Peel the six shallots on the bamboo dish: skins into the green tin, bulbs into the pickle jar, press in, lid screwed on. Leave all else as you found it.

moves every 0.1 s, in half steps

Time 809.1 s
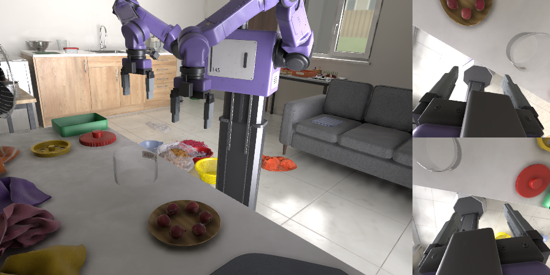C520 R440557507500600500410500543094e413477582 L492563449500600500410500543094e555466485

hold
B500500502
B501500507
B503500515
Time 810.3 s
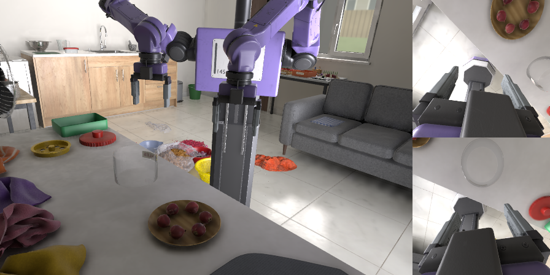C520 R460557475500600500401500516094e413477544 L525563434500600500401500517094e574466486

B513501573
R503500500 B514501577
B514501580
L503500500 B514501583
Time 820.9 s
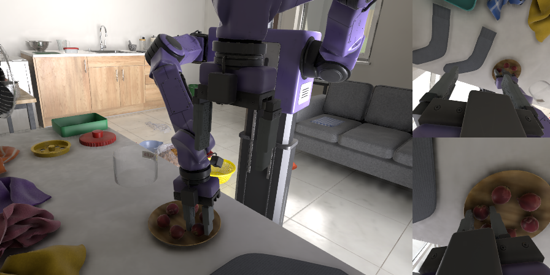C520 R501609391510599495409511540036e471516464 L511543349500600500419500558094e570472407

hold
R500498500498500499497
R500500500
R500500500500500500497
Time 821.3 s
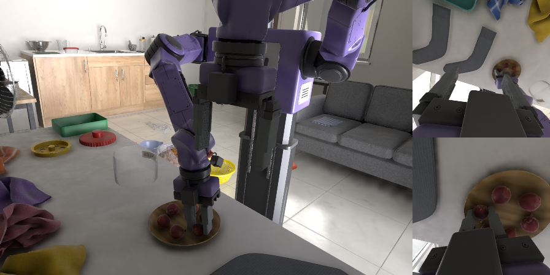C520 R501609391510599495409512540031e470515464 L511543349500600500419500558094e570472407

hold
hold
hold
hold
hold
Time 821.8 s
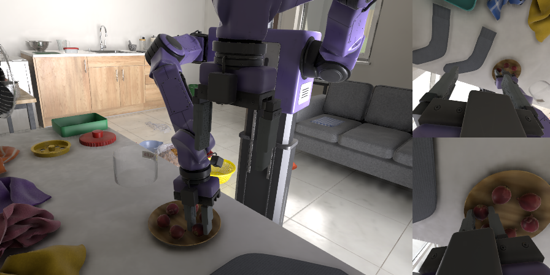C520 R501609391510599495409511540031e471516464 L511543349500600500419500558094e570472407

R498480501
R498446501e481466509
R474422511500506500500
R437420529500514500500
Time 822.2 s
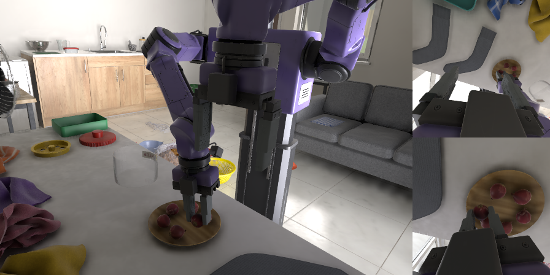C520 R499601392510599495410511542031e468511465 L511543349500600500419500558094e570472407

R394438545502522501500
R365462559504528501500e410442556
R351482563504532501500e409458564
R345494568504534501500e412470567
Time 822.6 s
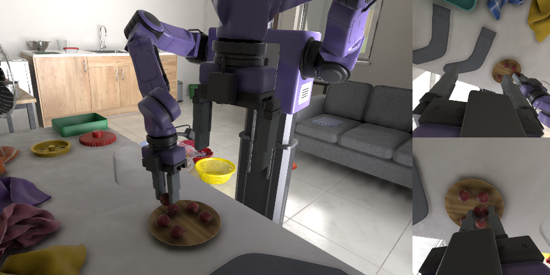C520 R478594400509599494417510555031e454500473 L511543349500600500419500558094e570472407

R345498569504536501500e419474571
R346498572504536501500e425478575
R351498578504536501500e430482577
R353496583502536501500e435482581
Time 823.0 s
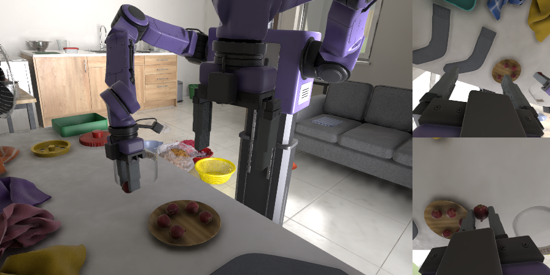C520 R453594412507600494430509571031e441496485 L511543349500600500419500558094e570472407

R358498588502536501500e443480585
R362498594503536503500e448482587
R365498599503538503500e454484588
R368498602503538503500e458490590
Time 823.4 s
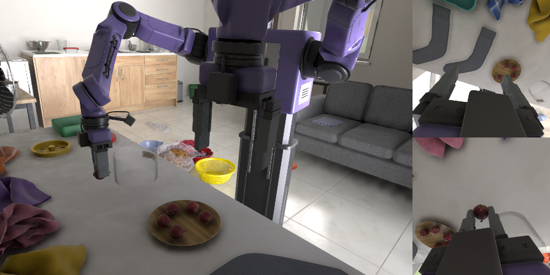C520 R430594428505600494447508584031e432494500 L511543349500600500419500558094e570472407

R370496604502538501500e463492593
R376496610502538501500e467496594
R381496616502538501500e472498598
R387496622501540502500e478498600
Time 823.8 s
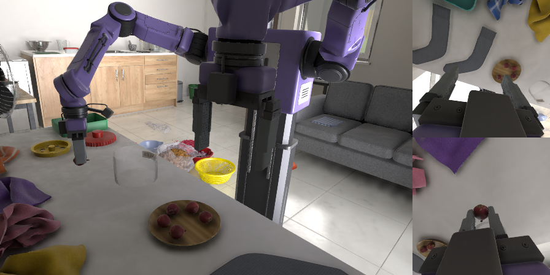C520 R409593446503600493466507594031e426493516 L511543349500600500419500558094e570472407

R394498626501540502500e483502604
R399498632501540502500
R404498636501540502500
R407498639501538502500e501514607
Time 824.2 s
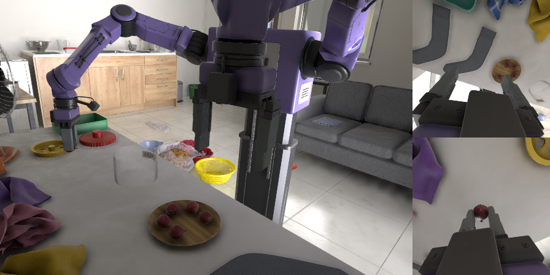C520 R392593468500600493489507599031e423493533 L511543349500600500419500558094e570472407

R412496642499538502500e506520611
R420496645499538502500e511528612
R428496652499540502500e519536617
R438498655500538500500e527534611
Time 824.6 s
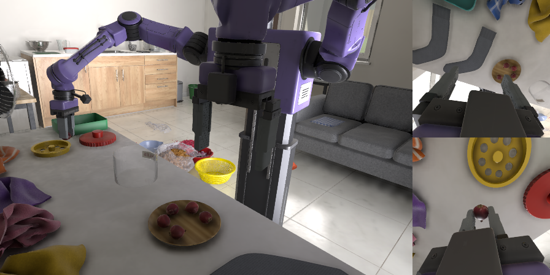C520 R379592492498600492511508599031e425497552 L511543349500600500419500558094e570472407

R449500654500538500500e530502585
R452500655500536500500e530460545
R452498657502538501500e526430510
R448494662501538502500e521426492
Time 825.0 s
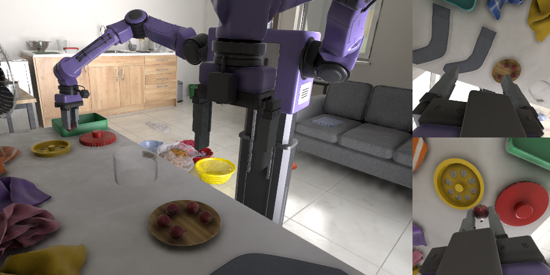C520 R371593517497600492531509595031e430494563 L511543349500600500419500558094e570472407

R449492664499538502500e519438487
R455492666499538502500e513454485
R465494667499536502500e508468488
R476496666499536502500e504480489
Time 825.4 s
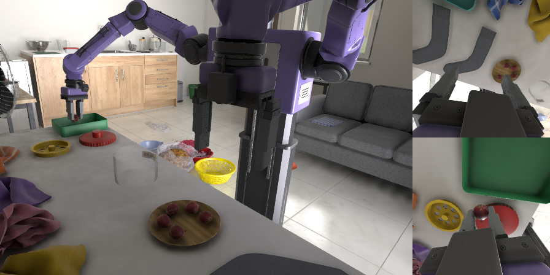C520 R364592544495600492551510586031e432486561 L511543349500600500419500558094e570472407

R484498667499534502500e500492492
R487498665498534501500e495506494
R489508660498532501500e487528500
R490530650498530501500e481552507
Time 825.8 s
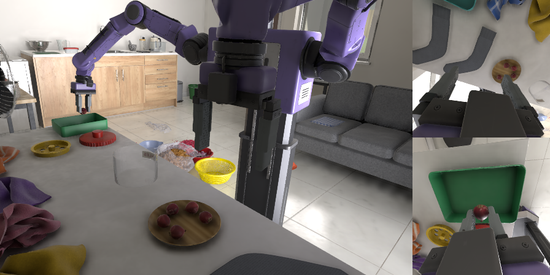C520 R362592572493599491566511574031e432486561 L511543349500600500419500558094e570472407

R491558619499524502500e478572510
R494584574e479582513
R498588535
R501576511
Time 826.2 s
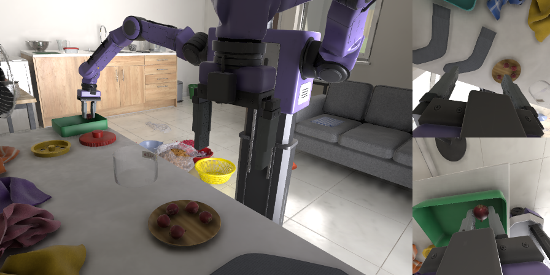C520 R361605584492599492572512569031e428499563 L511543350500600500419500558094e570472407

R501550502
hold
hold
R501502498500502500500
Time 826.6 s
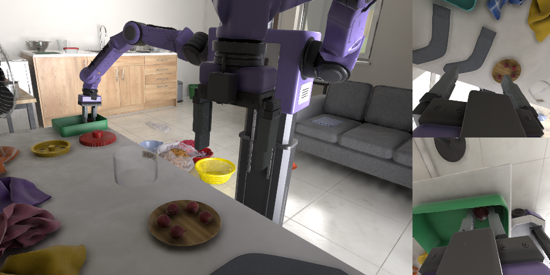C520 R361609584491599492572512569031e428504564 L511543349500600500419500558094e570472407

hold
hold
hold
hold
R501502498498500499505
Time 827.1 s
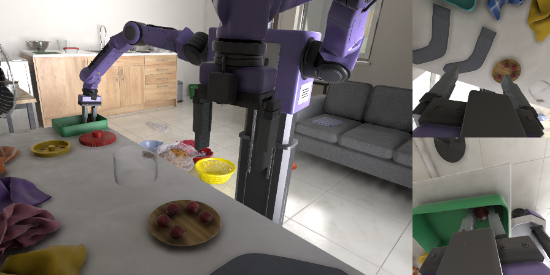C520 R361609584491599492572512568031e428504564 L511543349500600500419500558094e570472407

hold
hold
hold
R501498498503500497500
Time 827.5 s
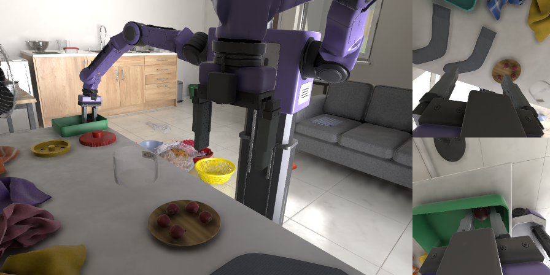C520 R361610584492599491572512568036e428504564 L511543349500600500419500558094e570472407

R501498498512500489500
R501496498521498479500
R498494499528498471500e489536476
R498492499531500468500
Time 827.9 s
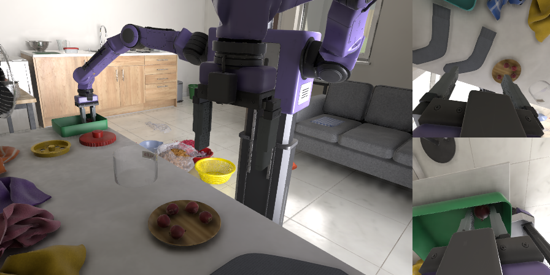C520 R361609583503600502572496569036e426507561 L511543349500600500419500558094e570472407

R499492502527502473500
R501494502518502483500
R502498501
hold
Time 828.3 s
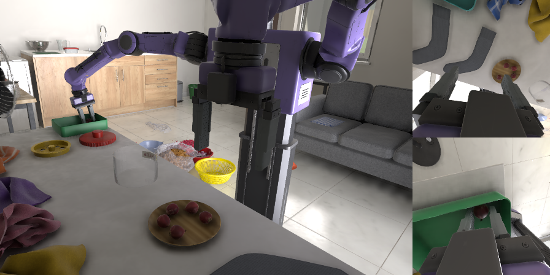C520 R361608584513598513572482567036e425513557 L511543349500600500419500558094e570472407

hold
hold
R500500500500500500497
R500500500500500500496
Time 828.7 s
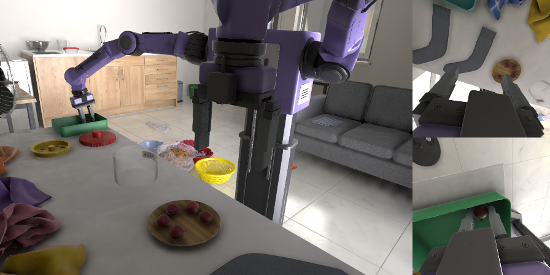C520 R361608584514598513572482567032e425514557 L511543349500600500419500558094e570472407

hold
R500500500500500500497
hold
R500500500500500500496
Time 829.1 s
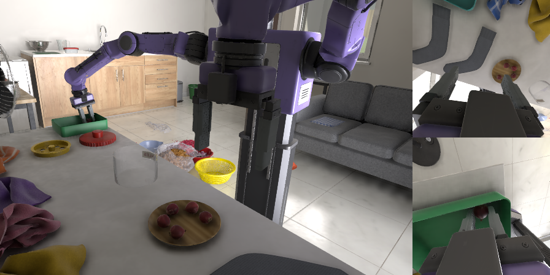C520 R361608584514598513572482567030e424514557 L511543349500600500419500558094e570472407

R502500501500500500509
hold
hold
hold
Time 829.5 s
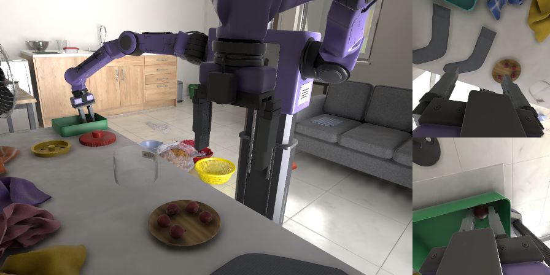C520 R361608584514598513572482567031e425514557 L511543349500600500419500558094e570472407

R500496500
R499478498
R495456496499500502500
R475452480491500510500
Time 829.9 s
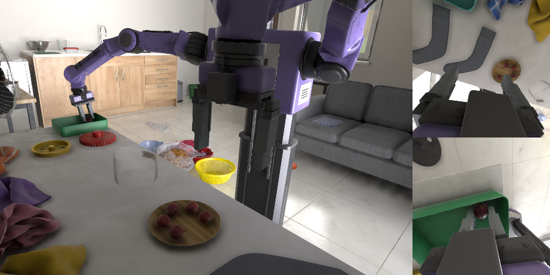C520 R360604584513598512572482567031e425511558 L511543349500600500419500558094e570472407

R452464460484500518500
R443496453481500519500
R448528459482500518500
R462548474488500513500
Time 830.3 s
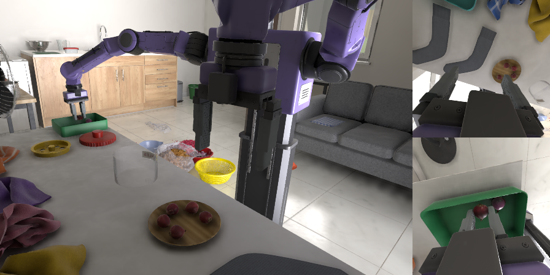C520 R352604576503600503573496568031e425512557 L511543349500600500419500558094e570472407

R477552487491500510500
R489548495
R498540499
R500530500
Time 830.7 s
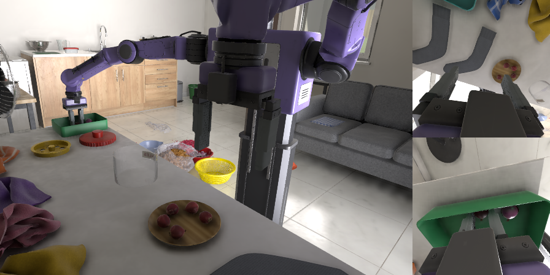C520 R350611575500600500573500569031e424522555 L511543349500600500419500558094e570472407

R500518500
R500508500500500500509
hold
hold
hold
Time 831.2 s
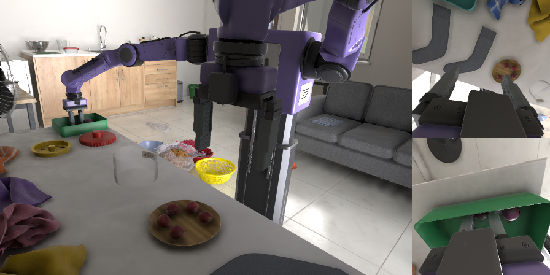C520 R350612575500600500573500568031e424525554 L511543349500600500419500558094e570472407

hold
hold
R500506500500500500510
R500506500500500500505
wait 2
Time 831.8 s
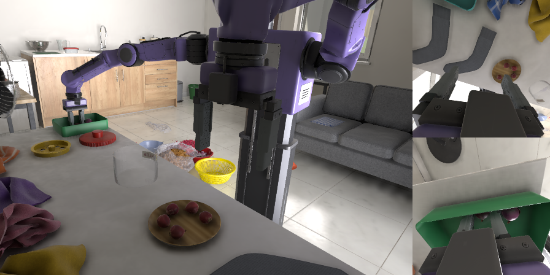C520 R350612575500600500573500568036e424525554 L511543349500600500419500558094e570472407

R500496500
R500474500
R503450503501500498500e504440528
R520440517506500494500e510432541 Le500498500
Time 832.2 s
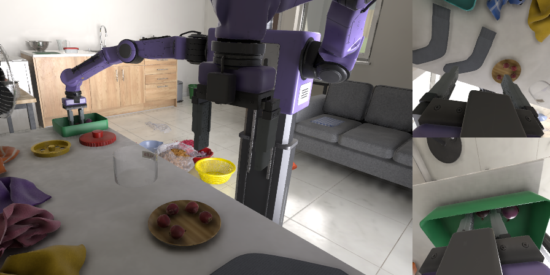C520 R350609575500600500573500568036e424520556 L510543349500600500419500558094e570472407

R542446534513500485500
R558466549519500479500
R561484554522500477500
R545494543516500482500
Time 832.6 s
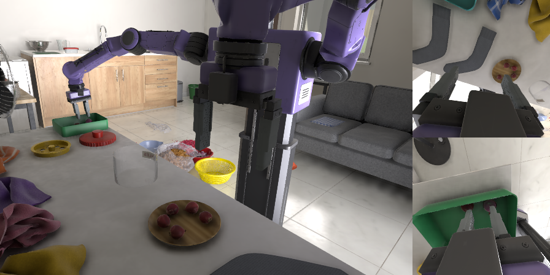C520 R357602582509599509572487568036e426511561 L511543349500600500419500558094e570472407

hold
R510498507
hold
hold
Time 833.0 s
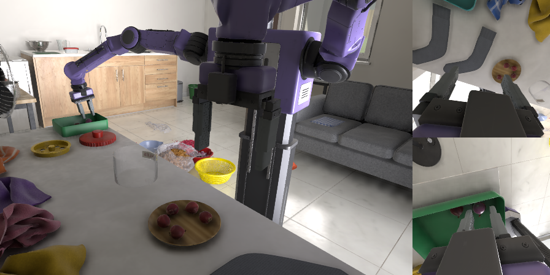C520 R361602585514598512572482567036e426510561 L511543349500600500419500558094e570472407

hold
R497520497
R497540495
R499544498
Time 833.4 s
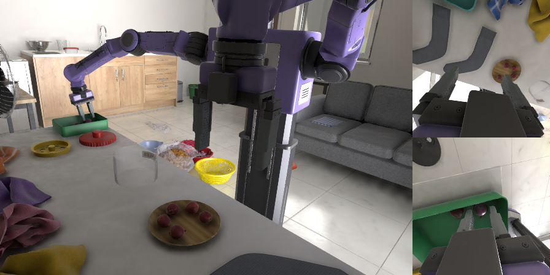C520 R360606584514598512571481567036e426513561 L511543349500600500419500558094e570472407

hold
hold
hold
hold
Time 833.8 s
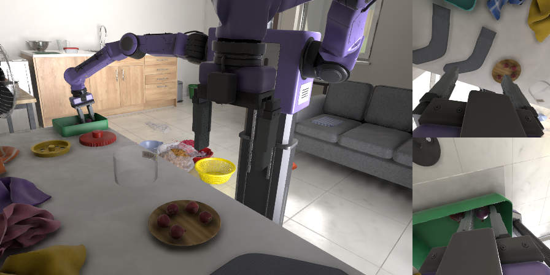C520 R360608584514598512571482567036e425516559 L511543349500600500419500558094e570472407

hold
R500500500500500500497
R500500500500500500496
hold
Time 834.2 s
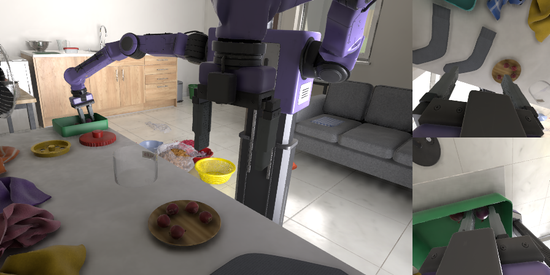C520 R360608584514598512571482567032e425516559 L511543349500600500419500558094e570472407

R502498501502500501497
hold
R500500500500500500497
R500500500
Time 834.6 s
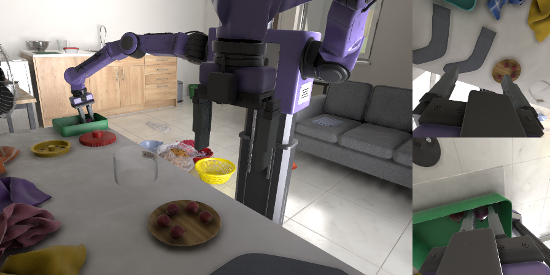C520 R360608585514598513572481567029e425516560 L511543349500600500419500558094e570472407

hold
R500498500500500500496
R500500500500500500509
hold
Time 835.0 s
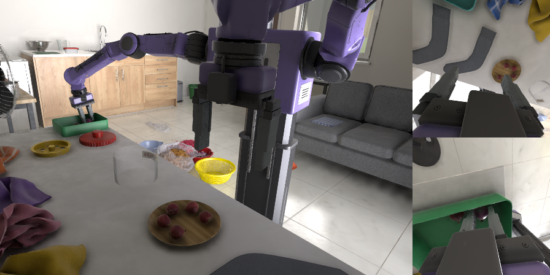C520 R360608585514598513571481567029e425516560 L511543349500600500419500558094e570472407

hold
hold
hold
hold
R501476498
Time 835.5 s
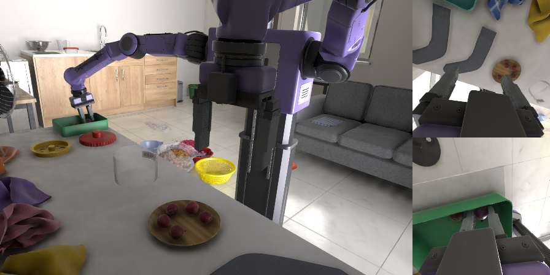C520 R360608585514598513571481567029e425516559 L511543349500600500419500558094e570472407

R501452498
R501430490e505434506
R505416464e505410489
R505410428499500502500
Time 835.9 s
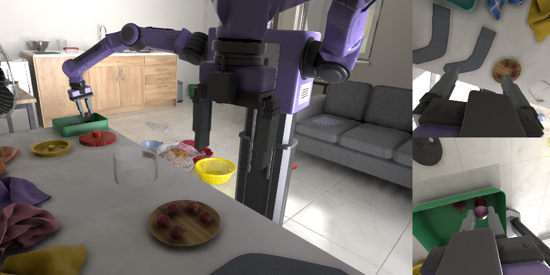C520 R360597581513598512571482568029e426507560 L511543350500600500419500558094e570472407

R509428390
R511454363497500503500
R514476345
R518484338495500503500
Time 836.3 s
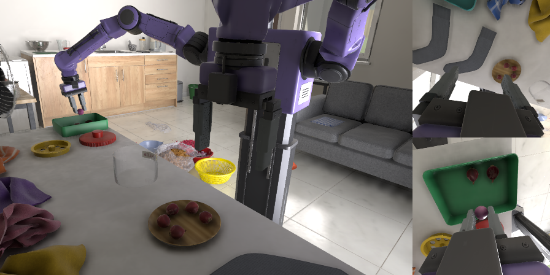C520 R362589559511599512572484568029e427492552 L511543349500600500419500558094e570472407

R525488338495500503500e504452439
R533488339495500503500e508454440
R541486341494500505500e512454439
R550486344e517452436
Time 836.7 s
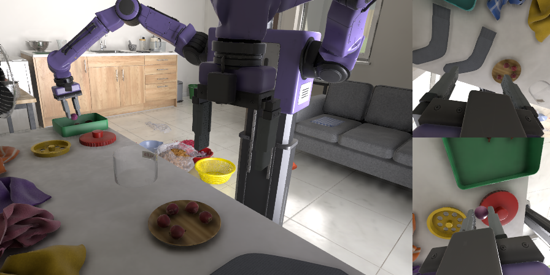C520 R367587533509599509572487568029e428484542 L511543349500600500419500558094e570472407

R560486347494500505500
R569488352
R580488357495500503500
R588486364495500503500
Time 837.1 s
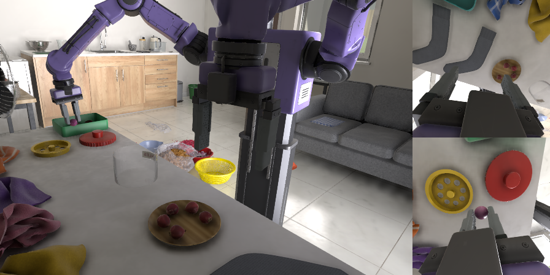C520 R378585508507599507572490568029e432476530 L511543349500600500419500558094e570472407

R598486371495500503500e541452441
R605486377495500503500e544454445
R614486387495500503500e550454446
R619486392495500503500e557454444
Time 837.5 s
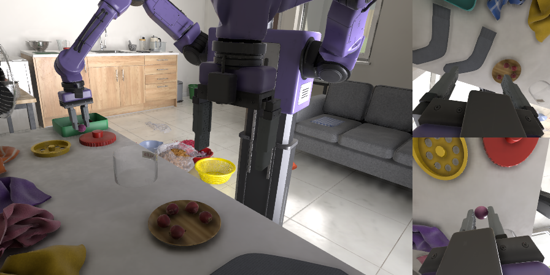C520 R395583488505600505572493569029e439468519 L511543349500600500419500558094e570472407

R625486398495500503500e561456444
R631486402497500503500e565460445
R633488407497500503500
R637490415497500503500
